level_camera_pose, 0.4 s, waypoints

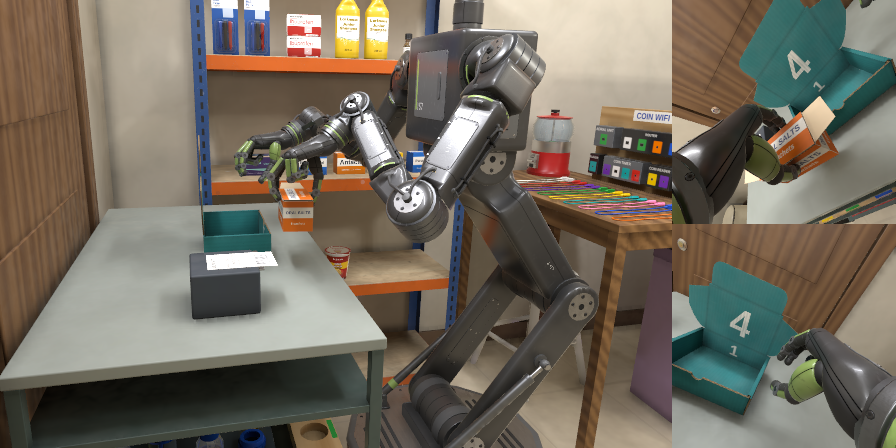R -200 224 1300, -30 86 -41, -88 -41 -23, 33, tips 15 23 124, 23 70 125, 6 71 125, -10 40 67, -21 39 60. L -81 233 1084, -13 96 -23, 97 17 18, 55, tips 15 -11 124, 23 -81 125, 7 -81 125, -10 -42 56, -22 -42 51. Base. Camera 372, 0 26 97, 100 -2 0
R450556575470586459412459477033t500500500i500500500m500500500r500500500l500500500 L480558521487596477597517518055t500500500i500500500m500500500r500500500l500500500 B500500500

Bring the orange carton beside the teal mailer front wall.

Ri500500499 L481569542489596476596516523040t501486499i499507499m500507499l501501500
